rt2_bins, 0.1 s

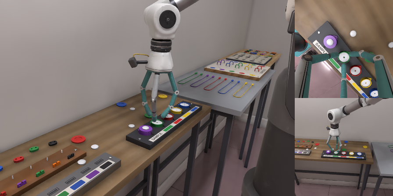R 384 -274 50, 0 0 -100, 38 -93 0, 35, tips 0 -23 200, 22 12 200, -20 12 200. Base. Camera 21 338 374, 51 -78 -35, -82 -56 6

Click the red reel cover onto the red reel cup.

0 138 144 129 128 128 119 205 128 128 128 128 128 128 128 128 128 128 128 128
